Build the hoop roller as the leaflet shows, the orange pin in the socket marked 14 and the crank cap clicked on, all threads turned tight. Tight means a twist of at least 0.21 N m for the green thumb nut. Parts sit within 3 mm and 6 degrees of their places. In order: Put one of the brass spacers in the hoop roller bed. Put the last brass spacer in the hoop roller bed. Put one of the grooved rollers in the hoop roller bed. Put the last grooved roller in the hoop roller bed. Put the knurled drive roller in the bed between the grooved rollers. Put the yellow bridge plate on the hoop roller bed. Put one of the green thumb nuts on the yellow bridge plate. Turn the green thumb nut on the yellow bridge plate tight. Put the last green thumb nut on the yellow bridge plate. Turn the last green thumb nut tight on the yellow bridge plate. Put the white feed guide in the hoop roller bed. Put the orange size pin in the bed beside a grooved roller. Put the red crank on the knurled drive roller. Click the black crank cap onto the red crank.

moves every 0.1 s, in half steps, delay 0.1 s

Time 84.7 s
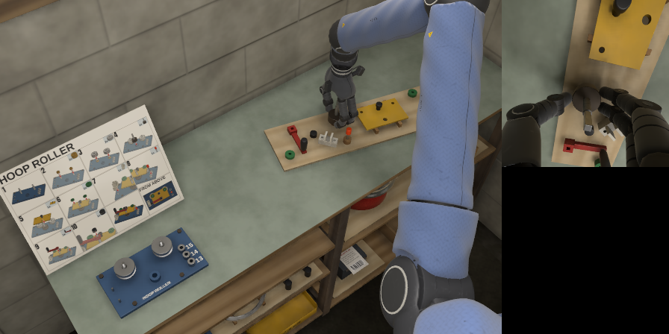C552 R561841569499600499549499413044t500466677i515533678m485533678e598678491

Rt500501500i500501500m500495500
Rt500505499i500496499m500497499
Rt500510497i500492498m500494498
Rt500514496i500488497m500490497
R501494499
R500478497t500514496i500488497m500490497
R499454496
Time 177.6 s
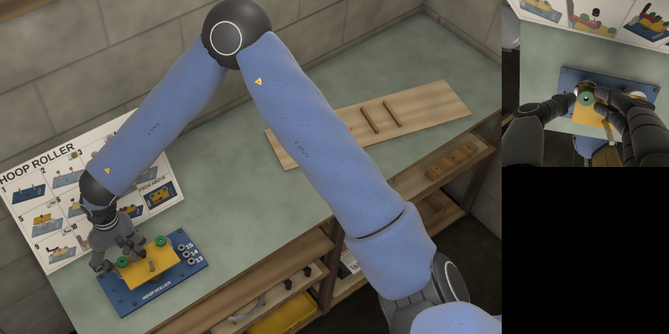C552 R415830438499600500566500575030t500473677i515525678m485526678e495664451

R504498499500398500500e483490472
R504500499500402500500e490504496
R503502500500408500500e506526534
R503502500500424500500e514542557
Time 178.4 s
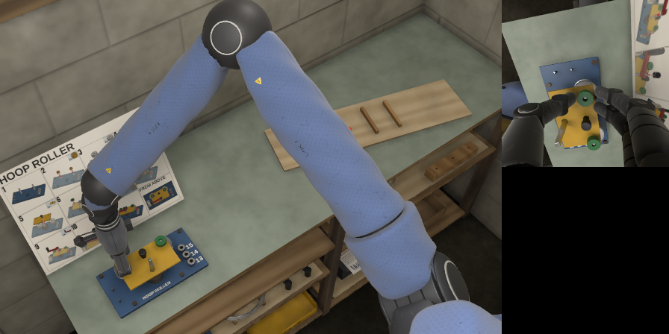C552 R416830439499600500463500593030t500473677i515525678m485526678e495665453

hold
Rt500501500i500499500
Rt500505500i500495500m500495500
hold
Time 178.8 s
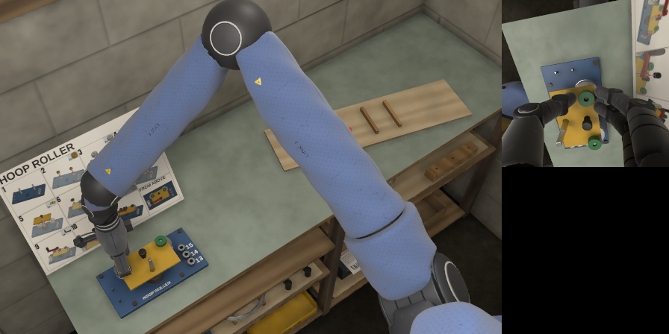C552 R416830438499600500463500593030t500473677i515525678m485526678e495665453

R501496499t500505500i500495500
Rt500500499i500495500m500495500
Ri500494499
Ri500500499m500499500
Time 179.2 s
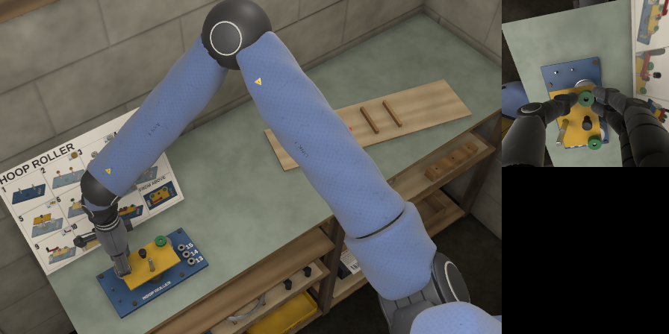C552 R416830438499600500463500593022t500476677i515520679m485520678e495665453

Rt500507499i500497499m500498499
Rt500512497i500494498m500496498
Rt500514496i500491497m500493497
Ri500491497m500492497
R501496499500516500500i500490497e501524524
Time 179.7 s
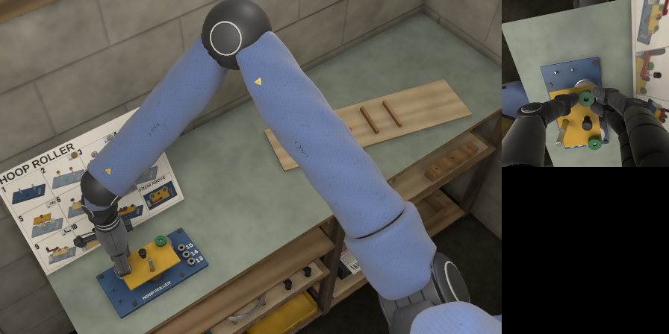C552 R416830438499600500463500593019t500478677i515519678m485519678e495665453

R501498499500544500500
R501498499500572500500
R501498499500594500500
R500498500500604500500
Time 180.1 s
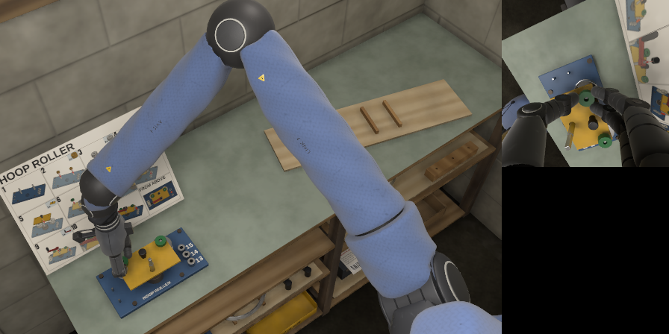C552 R416830438499600500491500600018t500478676i515519678m485519677e497669458

R500498500500606500500
R500498500500602500500e506542537
R500498500500602500500
R500498500500602500500
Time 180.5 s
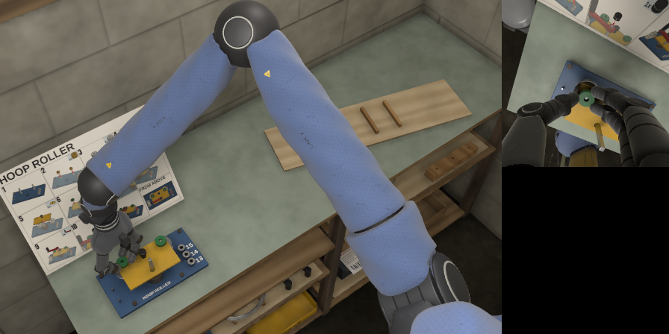C552 R415830438499600499561501579018t500478677i515519678m485519677e500676465

R500498500503604500500
R501498501503602500500
R503498500500602500500e506540528
R503498500500604500500
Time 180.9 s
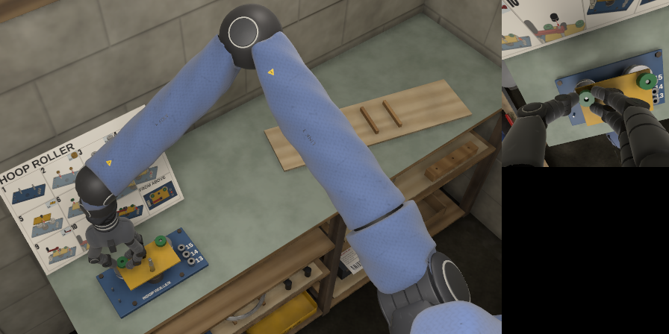C552 R415830439499600500598501517018t500478677i515519678m485519677e501682471

R504498501500604500500
R503498500500602500500
R503498500500604500500e506538523
R504498499500604500500
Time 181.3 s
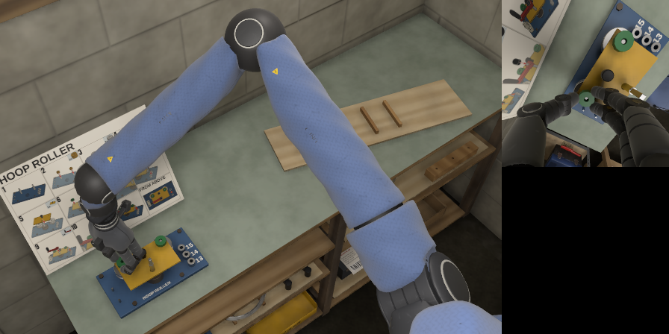C552 R415830439499600500584500446018t500478677i515519678m485519677e503689476

R506500500500604500500
R504498499500602500500
R504498499500602500500
R506500497500602500500e500532514
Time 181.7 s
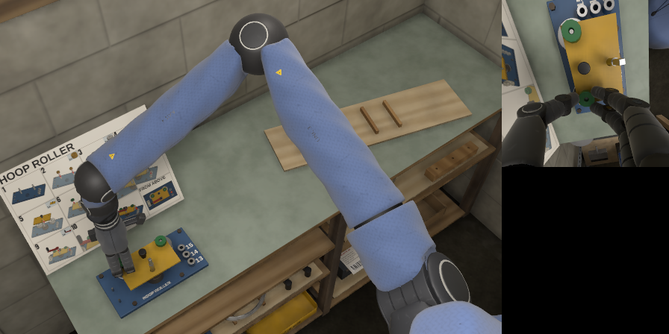C552 R415830439499600500525500403018t500478677i515519678m485519677e505694480

R506500497500602500500
R506498497500602500500
R504498496500600500500e499526510
R504500496500598500500
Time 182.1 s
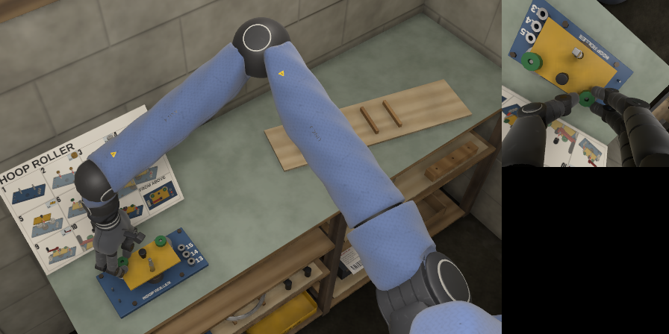C552 R416830439499600500453499412018t500478676i515519678m485519677e506699483

R504500496500600500500
R504498496500598500500e497526508
R503500494500598500500
R503500494500598500500
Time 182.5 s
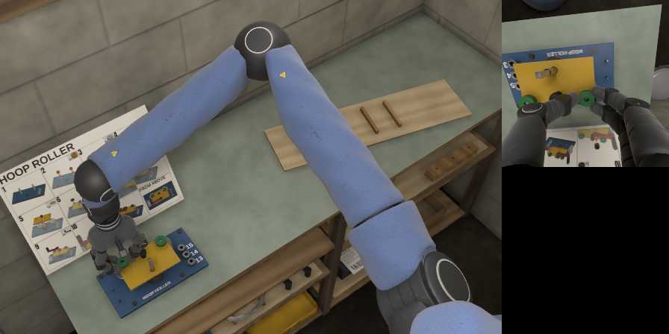C552 R416830439499600500407499464018t500478676i515519678m485519677e506703485

R503498494500598500500
R503500494500594500500e493494493
R501500496500586500500e492484489
R501498496500556500500
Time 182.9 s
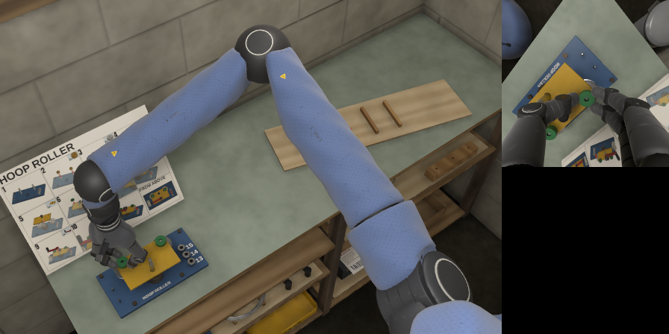C552 R416831439499600500406499533018t500478676i515519678m485519677e506705485

R501498496500524500500
hold
hold
R503498497500496500500t500510497i500491497m500494499
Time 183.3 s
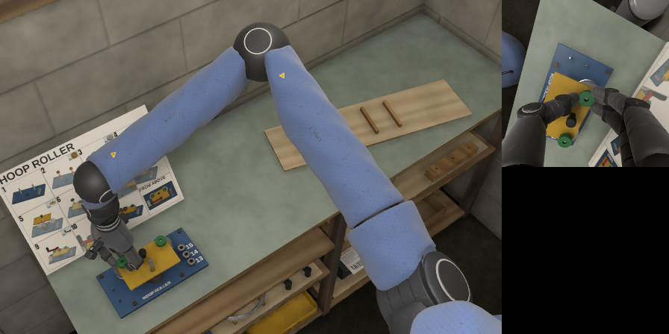C552 R416830439499600500417499556018t500478676i515519678m485519677e506703484

R501498499500490500500t500504499i500496499m500498500
R501496499500468500500t500499500i500501500m500501500
R501496499500442500500t500498500i500502500m500502500
R501494499500418500500t500497500i500503500m500503500
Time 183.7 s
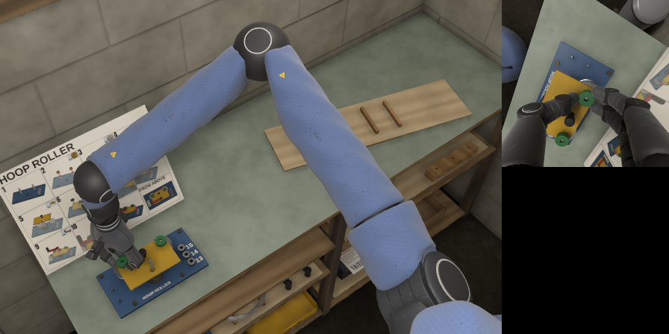C552 R416830439499600500412499547020t500477677i515520679m485520678e506702484

R503492500500406500500t500496500i500503500m500504500
R501492499500400500500i500503500
R501494499500398500500t500499500i500503500
R500494500500398500500e493488490
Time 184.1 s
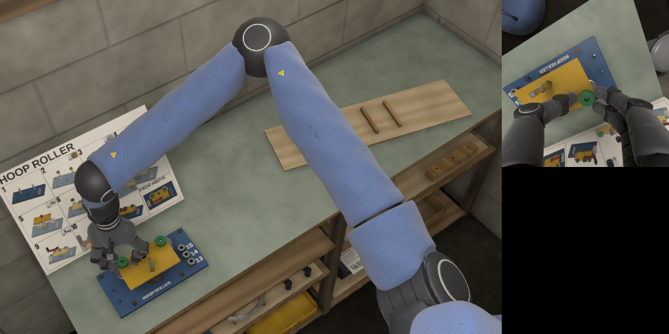C552 R416830439499600500401499485028t500473677i515524679m485524678e506698482

R501496501500398500500m500501500
R501498501500398500500
R500496500500398500500
R501496499500398500500
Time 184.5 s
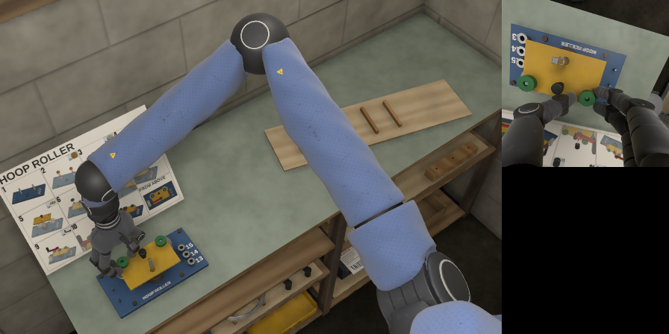C552 R416830439499600500437499422030t500473677i515526679m485525678e505693480

R499496499501398501500
R499494499501398501500
R501496499500398500500t500499500e489480480
R501496499500398500500
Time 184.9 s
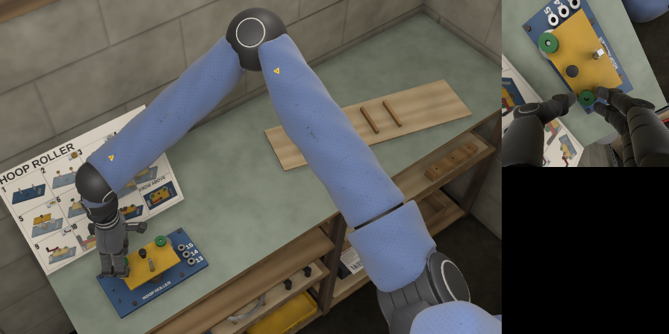C552 R415830439499600500516500401030t500473677i515526679m485525678e503686474

R500496497500400500500
R500494497501400501500
R501496496500398500500
R503496497500396500500e485480476
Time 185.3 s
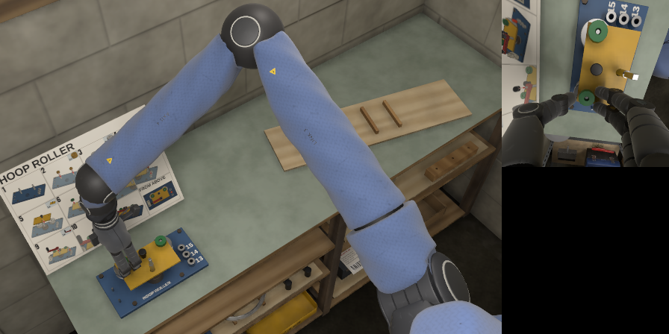C552 R415830439499600500571500430031t500472677i515526679m485525678e502681470

R500496497500396500500
R500496497501392501500
R503496497500392500500
R504496496500394500500
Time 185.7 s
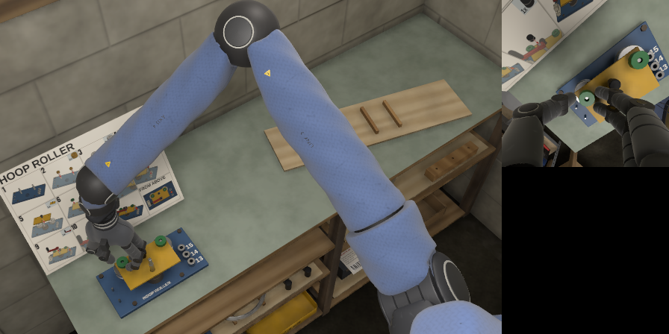C552 R415830439499600500600501498031t500472677i515526679m485525678e499674464

R503496497500396500500
R503496497500394500500
R503496497500392500500
R503496497500394500500
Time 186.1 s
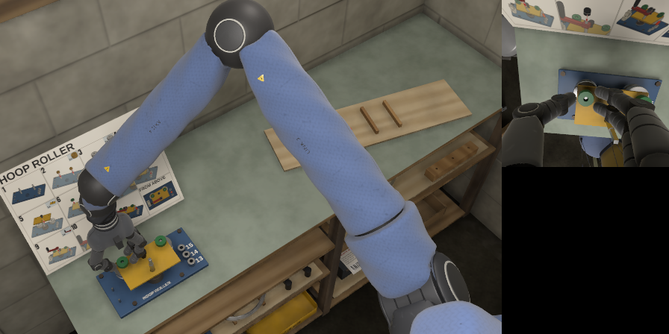C552 R415830438500600500565500576030t500472677i515526679m485525678e495666453

R504498499500396500500
R504500499500394500500e483488469
R504500499500402500500e497512508
R503502500500416500500e513536550
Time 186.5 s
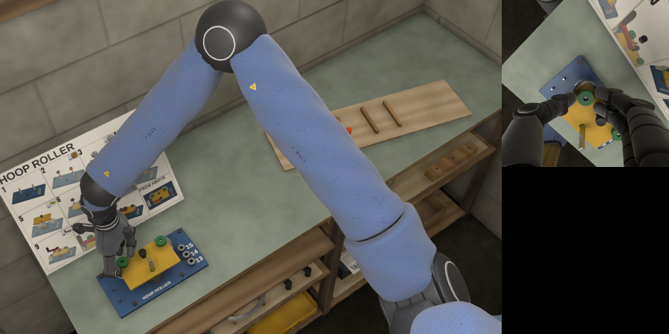C552 R416830438500600500504500600031t500472677i515526679m485525678e493662447

R503500500499448501500e511536548
hold
hold
hold
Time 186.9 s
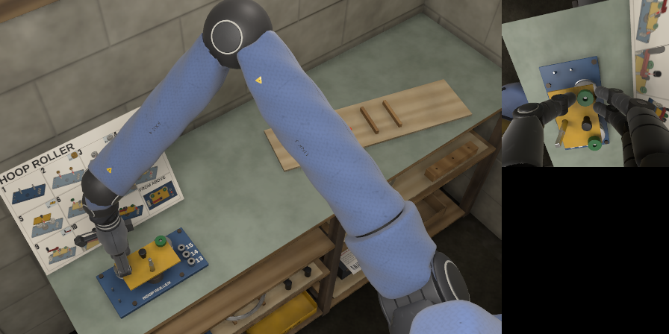C552 R416831439499600500464500593031t500472677i515526679m485525678e496666454

hold
hold
R503498500500500500500
R503498500
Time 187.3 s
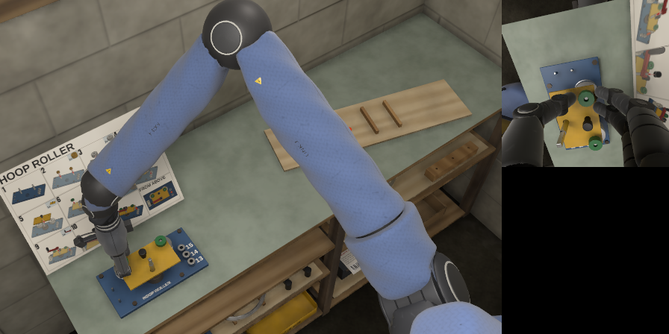C552 R416831438499600500464500593031t500472677i515526679m485525678e495666453

hold
R501496499
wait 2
Rt500506499i500494499m500496500
hold
Rt500505500i500494500m500496500
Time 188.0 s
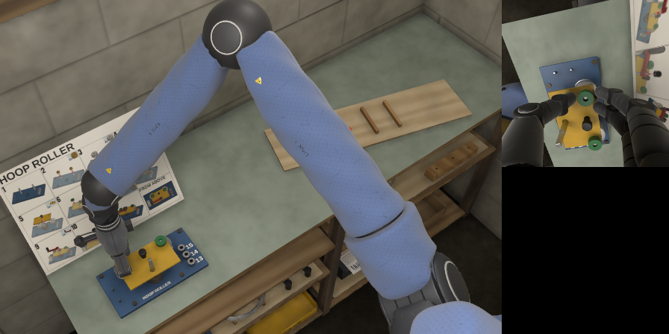C552 R416831439499600500464500593029t500474677i515525678m485525678e495666454

Rt500499500i500495500m500496500
Ri500501500m500496500
Rm500496500
Rm500495500
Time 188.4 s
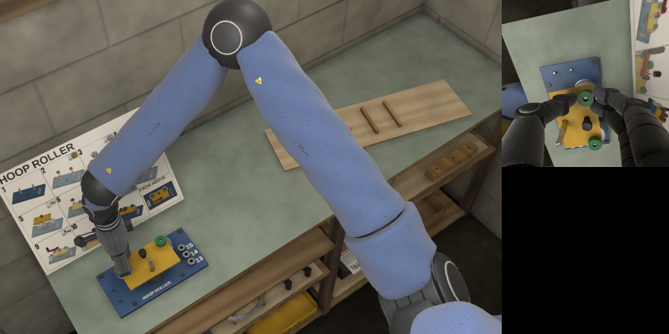C552 R416831439499600500464500593023t500474677i515521678m485519678e495666454

Rt500501500i500499500m500501500
Rt500505499i500496499m500498499
Rt500506498i500495498m500497498
R501498499500512500500e500522520
R500498497500538500500t500506498i500495499m500496499
R500496497500568500500t500506498i500495499m500494498e507536538
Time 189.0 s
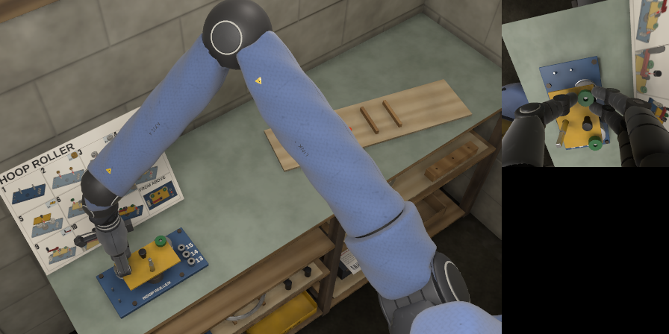C552 R416831438499600500467500594021t500476676i515520678m485518678e496667455

R500496497500590500500t500507498i500494499
R500498497500600500500t500509497i500493498m500492497
R500498497500604500500t500510497i500493498m500491497
R500498497500606500500
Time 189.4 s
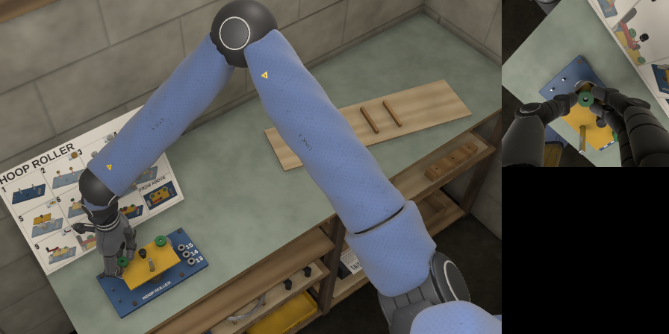C552 R416831438499600500525501597019t500476676i515519678m485518678e498673462

R500498500500604500500
R500498500500602500500i500493497m500492497
R500498500500600500500m500491497e506542531
R500498500501602501500
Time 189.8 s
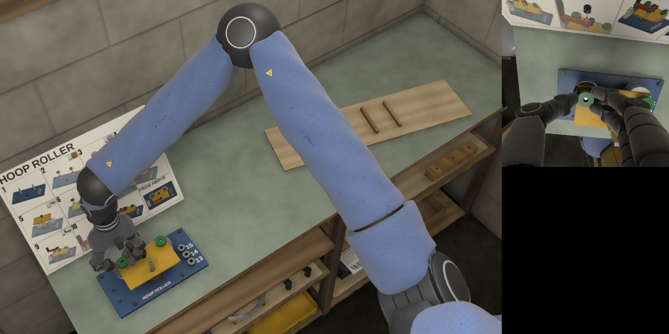C552 R415831438500600500584501554019t500477676i515519678m485518678e500680468

R500498500501604501500
R503498500500604500500
R501498501500604500500
R501498501500604500500e506538525
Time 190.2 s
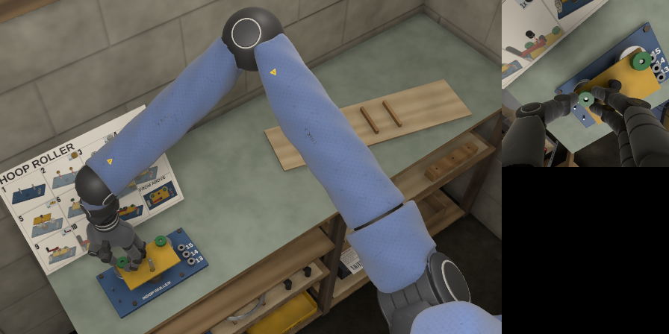C552 R415831439500600500596500473019t500477676i515519677m485518678e502687475

R503498500500604500500
R503498500500602500500
R503498500501602501500
R504498499503602500500
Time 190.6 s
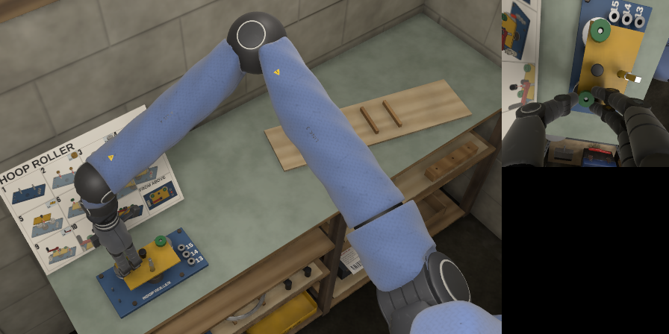C552 R415831439499600499552500415019t500477676i515519677m485518678e504693479

R504498499500602500500e501534516
R504498499500602500500
R506498500500602500500
R504498499500602500500
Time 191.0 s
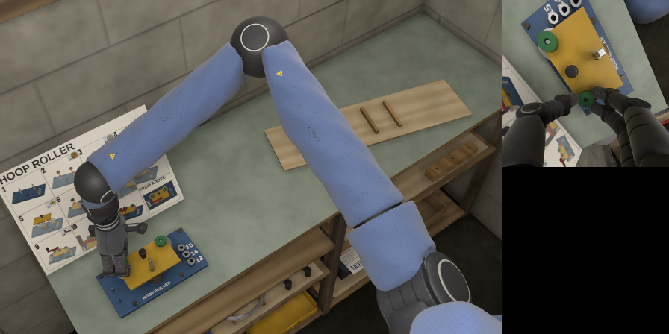C552 R416831439499600500490500401019t500477676i515519677m485518678e505698482

R506498497500600500500e501530513
R506498497500600500500
R504498496500598500500
R504498496500598500500
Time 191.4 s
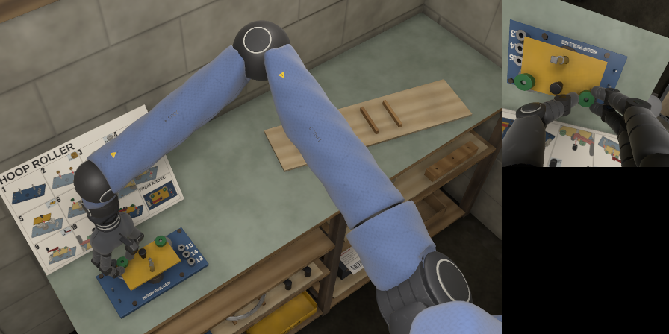C552 R416831439499600500421499439019t500477676i515519677m485518678e506703484

R504498496500598500500e500524508
R504498496500598500500
R504498496500600500500
R503498494500596500500e494500497
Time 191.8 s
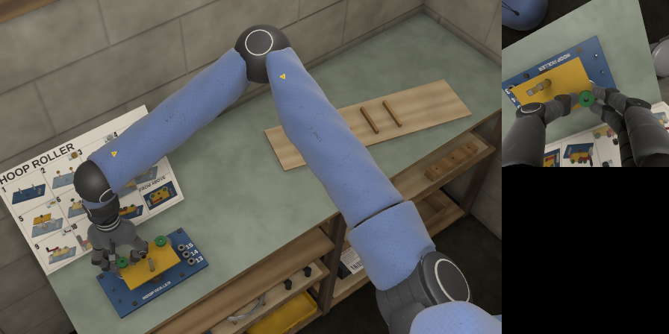C552 R416831439499600500400499507019t500477676i515519677m485518678e506706486

R503498494500586500500e492482489
R503498494500562500500
R503498497500530500500m500490496
hold
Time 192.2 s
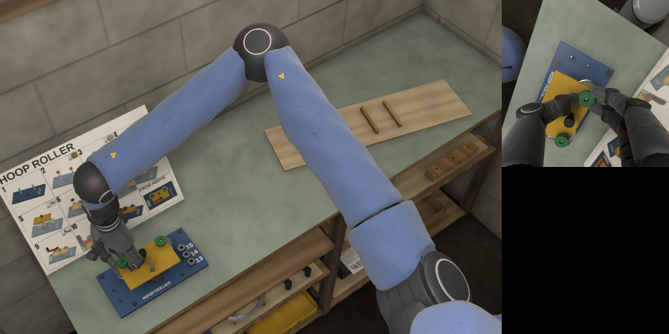C552 R416831439499600500416499554019t500478676i515519677m485518678e506703484

hold
R503498497500496500500t500506498i500495499m500493498
R503496497500490500500t500502500i500498500m500498500
R503496497500466500500t500499500i500501500m500501500
